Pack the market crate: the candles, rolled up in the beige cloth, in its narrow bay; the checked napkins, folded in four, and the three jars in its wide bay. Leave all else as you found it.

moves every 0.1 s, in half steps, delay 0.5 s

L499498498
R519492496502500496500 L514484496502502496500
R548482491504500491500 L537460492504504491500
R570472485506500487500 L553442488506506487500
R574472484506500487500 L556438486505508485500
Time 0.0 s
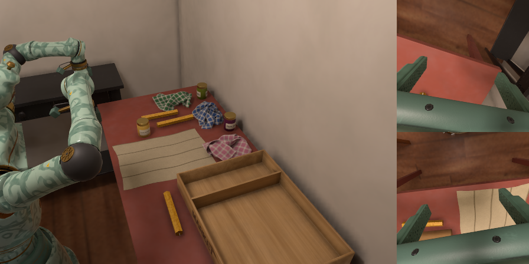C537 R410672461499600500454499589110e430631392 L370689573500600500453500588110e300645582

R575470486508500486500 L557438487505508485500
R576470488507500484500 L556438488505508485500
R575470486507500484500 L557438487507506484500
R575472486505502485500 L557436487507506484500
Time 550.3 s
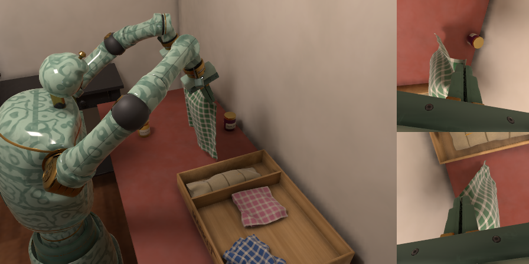C537 R510648490538592514414540468002e457613419 L489648544538591515585459532002e413629572

hold
hold
hold
hold
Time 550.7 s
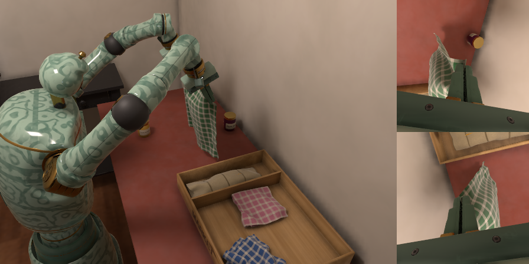C537 R510648490538592514414540468002e457613419 L489648544538591515585459532002e413629572

hold
hold
R502502499496502498500 L502502503503498501500
R506504499494502497500 L504504507506496503500
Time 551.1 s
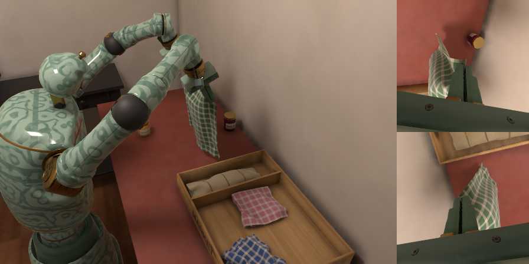C537 R510648490538592514414540468002e457613419 L489648544538591515585459532002e413629572

R511504498491504496500 L507506508509496504500
R511504498491504496500 L507504508508496502500
R509504499493504495500 L507504508508496502500
R509504499494504497500 L505504509508496502500
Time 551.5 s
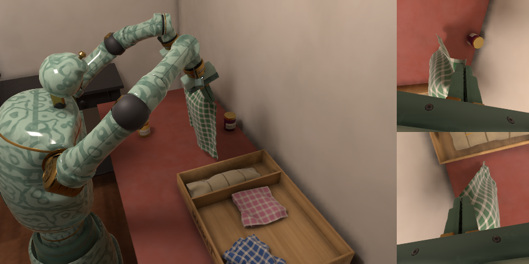C537 R510648490538592514414540468002e457613419 L489648544538591515585459532002e413629572

R510504497492504498500 L507504508508496502500
R510504497491504496500 L507504508508496502500
R511504498493504495500 L507506508508496502500
R511506498493504495500 L507504508509496504500
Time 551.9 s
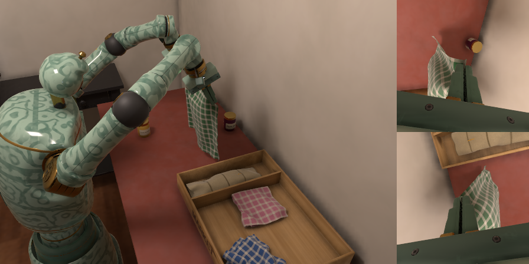C537 R512649490540591508415540467002e457613423 L490649546535591521585459533002e415629569

R511504498494504497500e506508518 L505504509509496504500
R509504499491506496500e507510519 L507504508508496502500
R509504499491506496500 L507506508510496501500
R509504499494504497500 L505504509508496502500
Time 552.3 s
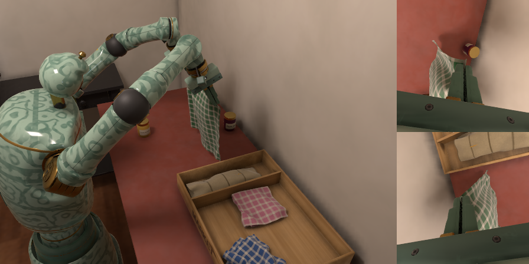C537 R515651489543590501415541467002e456613427 L492651548533591527585459533002e417629566

R505502497496502498500
R502500499 L501500502
hold
hold
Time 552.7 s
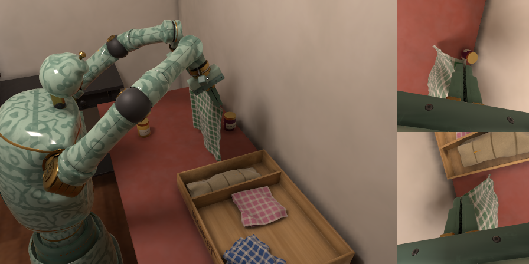C537 R517652489545589494415541468002e457615431 L494652549530589533585459533002e419629563

hold
hold
hold
hold
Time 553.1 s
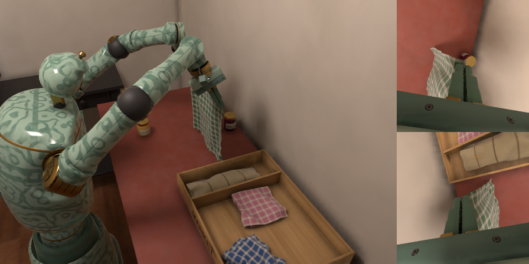C537 R518652489546588491415541468002e457615432 L494652550528589536585459533002e419629562

hold
hold
hold
hold
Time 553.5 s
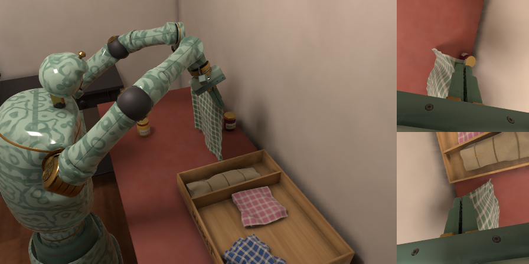C537 R518652489546588491415541468002e457615432 L494652550528589536585459533002e419629562

hold
hold
hold
hold
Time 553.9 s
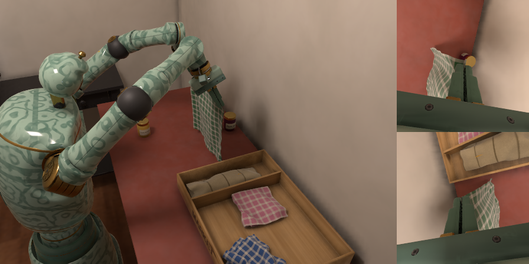C537 R518652489546588492415541468002e457615432 L494652550528589536585459533002e419629562

hold
hold
R491512496499500503500 L491512496501500502500
R483526494498500504500 L482526492499500503500
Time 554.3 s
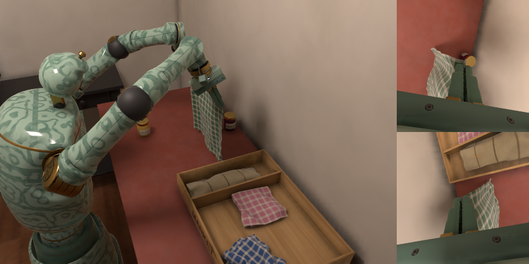C537 R518652489546588492415541468002e457615432 L494652550528589536585459533002e419629562

R479534492499500505500 L479532492499500505500
R477532493499500505500 L480532493
R476530491497500506500 L479530492497500506500
R475528489497500506500 L475528489497500506500
